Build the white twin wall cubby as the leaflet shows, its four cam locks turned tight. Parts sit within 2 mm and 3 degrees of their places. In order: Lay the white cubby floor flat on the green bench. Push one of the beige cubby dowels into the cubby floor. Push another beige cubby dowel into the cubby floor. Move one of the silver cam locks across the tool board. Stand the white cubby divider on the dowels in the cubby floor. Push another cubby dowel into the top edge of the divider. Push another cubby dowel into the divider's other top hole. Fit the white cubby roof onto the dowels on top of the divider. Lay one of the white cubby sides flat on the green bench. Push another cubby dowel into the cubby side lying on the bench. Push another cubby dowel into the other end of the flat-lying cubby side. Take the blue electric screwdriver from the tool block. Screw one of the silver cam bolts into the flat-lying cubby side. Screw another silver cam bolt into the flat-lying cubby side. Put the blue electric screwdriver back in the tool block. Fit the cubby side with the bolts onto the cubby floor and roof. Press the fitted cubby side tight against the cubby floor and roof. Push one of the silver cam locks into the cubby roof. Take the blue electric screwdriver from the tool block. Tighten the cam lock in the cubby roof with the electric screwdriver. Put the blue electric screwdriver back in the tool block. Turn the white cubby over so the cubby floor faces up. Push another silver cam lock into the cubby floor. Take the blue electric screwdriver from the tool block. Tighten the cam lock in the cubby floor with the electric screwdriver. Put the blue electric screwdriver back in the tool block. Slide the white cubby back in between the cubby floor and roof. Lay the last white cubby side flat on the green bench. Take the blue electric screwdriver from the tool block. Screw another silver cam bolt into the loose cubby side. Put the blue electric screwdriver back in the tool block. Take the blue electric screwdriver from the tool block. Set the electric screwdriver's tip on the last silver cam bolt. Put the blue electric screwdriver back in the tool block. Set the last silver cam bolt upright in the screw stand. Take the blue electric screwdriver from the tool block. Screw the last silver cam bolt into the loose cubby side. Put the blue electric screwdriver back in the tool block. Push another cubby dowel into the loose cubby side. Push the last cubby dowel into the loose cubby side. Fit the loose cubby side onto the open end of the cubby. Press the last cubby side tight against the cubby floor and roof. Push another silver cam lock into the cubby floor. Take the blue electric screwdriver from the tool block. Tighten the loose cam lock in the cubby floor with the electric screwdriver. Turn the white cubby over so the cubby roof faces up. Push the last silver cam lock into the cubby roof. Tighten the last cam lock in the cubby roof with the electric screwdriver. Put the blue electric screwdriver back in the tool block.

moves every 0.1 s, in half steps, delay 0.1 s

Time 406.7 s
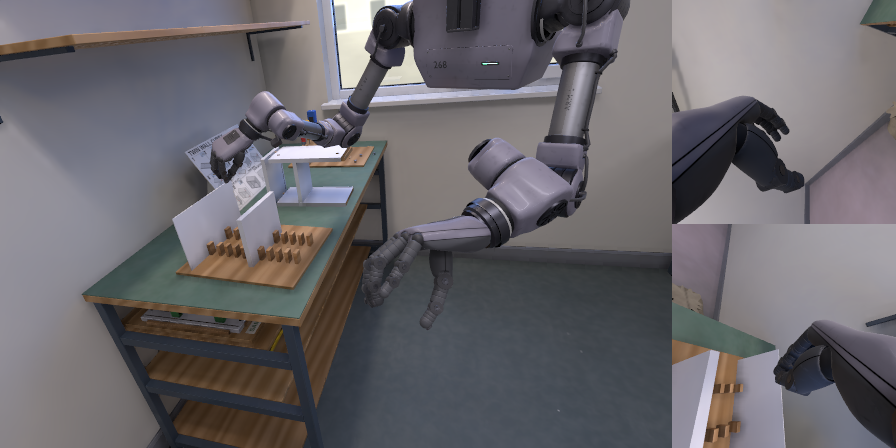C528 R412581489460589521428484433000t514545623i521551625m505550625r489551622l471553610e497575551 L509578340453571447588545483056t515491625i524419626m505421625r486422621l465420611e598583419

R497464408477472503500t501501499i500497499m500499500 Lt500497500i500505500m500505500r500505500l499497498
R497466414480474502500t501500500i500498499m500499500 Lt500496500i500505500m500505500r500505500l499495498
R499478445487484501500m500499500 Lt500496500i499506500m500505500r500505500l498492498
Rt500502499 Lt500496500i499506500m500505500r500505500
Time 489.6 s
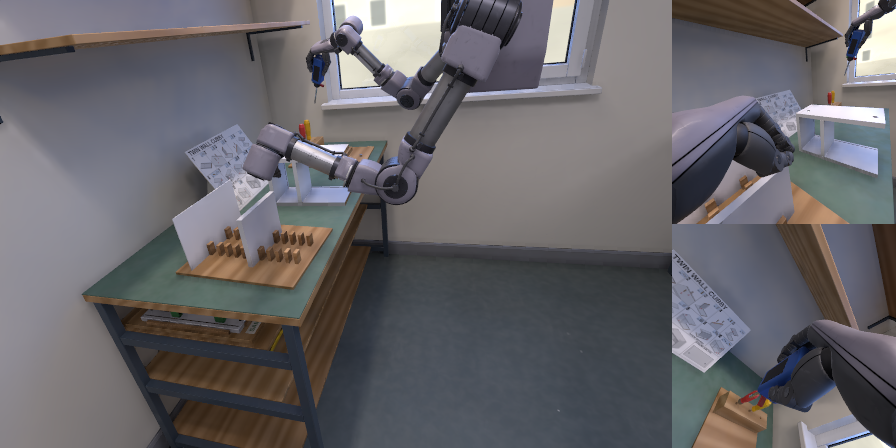C528 R476536652476587543412461529035t515521624i523572625m505572625r487571622l468567609e562560604 L444589510521575563559542431000t514462623i520452625m505450624r489449622l463412609e525579446

hold
Li500497500 B502498500
Li500497500 B506492500
Li500497500 B513483500
Li500497500 B519474501
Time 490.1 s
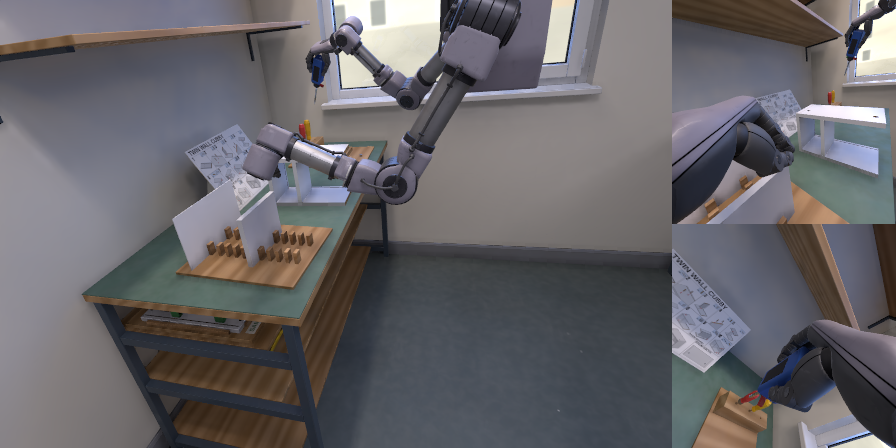C528 R475536654476587543412461529035t515521624i523572625m505572625r487571622l468567609e560560608 L443589511521575563559542431000t514462623i520452625m505450624r489449622l463412609e523579450

Li500498500 B526466501
Li500498500 B531459501
B535454501
Li500497500 B538450501
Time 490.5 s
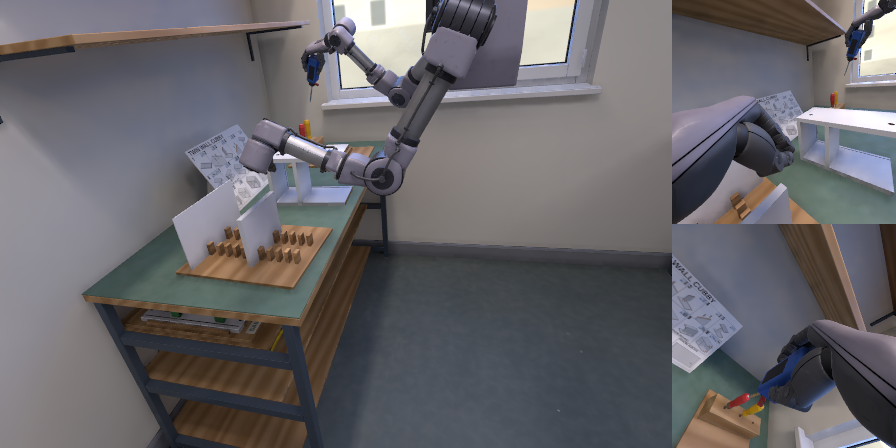C528 R468536672476587543412461529035t515521624i523572625m505572625r487571622l468567609e552560627 L436589529520575563559542431000t514462623i520452625m505450624r489449622l463412609e516579469

Li500497500 B540447501
Li500497500 B541447501
Li500497500 B541447501
Li500498500 B539450501
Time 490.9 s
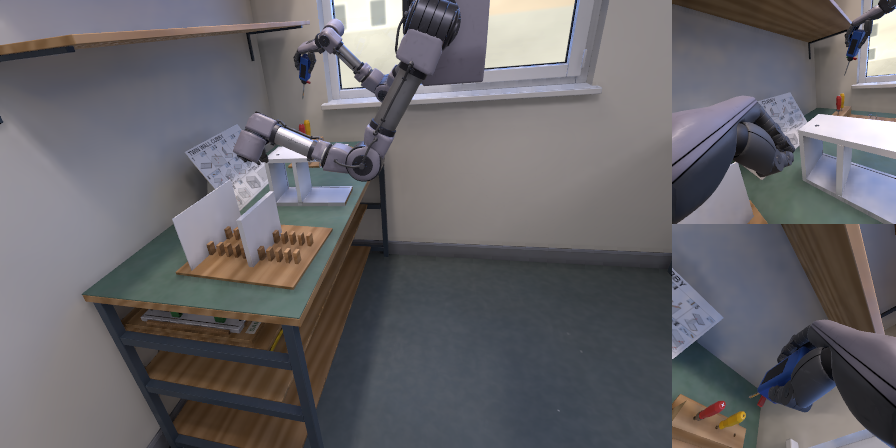C528 R457536699476587543412461528035t515521624i523572625m505572625r487571622l468567609e541560654 L426589556520575563559542431000t514462623i520452625m505450624r489449622l463412609e505579496

Li500498500 B536453501
B532457501
B528462501
Li500497500 B523470501
